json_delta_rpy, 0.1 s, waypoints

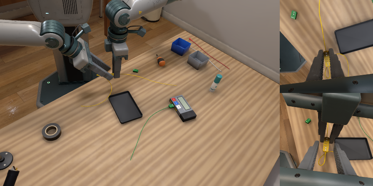R 509 181 102, -7 68 -73, 99 10 0, 41. L 505 214 93, 0 0 -100, 99 10 0, 16. Camera 1138 111 686, -64 22 -74, 20 97 12

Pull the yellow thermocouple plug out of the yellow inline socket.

{"right": {"position": {"x": -0.2, "y": 2.4, "z": -2.4}, "rotation": {"roll": 0.0, "pitch": -0.5, "yaw": 0.2}}, "left": {"position": {"x": -0.1, "y": -0.2, "z": -0.1}, "rotation": {"roll": 0.2, "pitch": 0.0, "yaw": -0.2}, "grip": 0.01}}
